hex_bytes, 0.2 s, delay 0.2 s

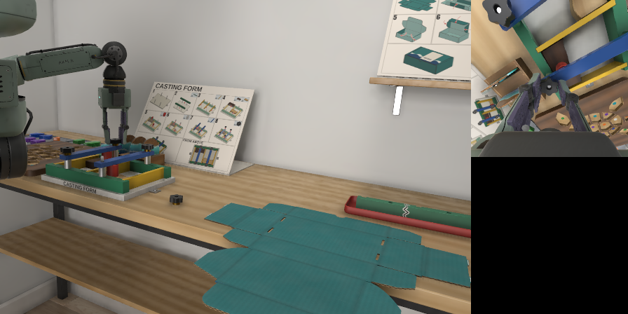R -353 217 1155, 0 100 0, -85 0 -53, 31. Base. Camera 1173, 1 22 98, 100 -6 0

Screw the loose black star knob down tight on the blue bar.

7FD8048007FF808C45FCC800800800
